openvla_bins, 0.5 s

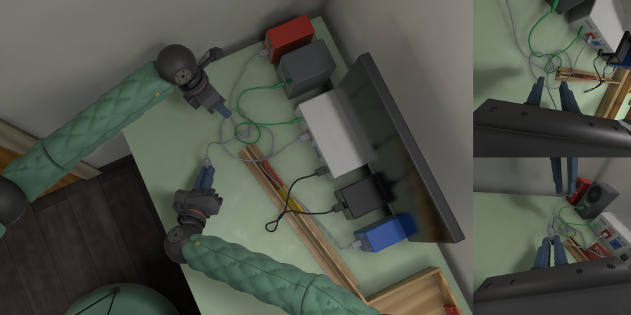R -73 36 1248, 23 -78 58, 86 -12 -50, 9. L -36 -123 1238, 45 38 81, 52 63 -58, 31. Base. Camera 2133, 2 -16 -99

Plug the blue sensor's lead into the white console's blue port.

150 127 122 140 158 66 0 129 132 126 128 130 133 72 128 128 128
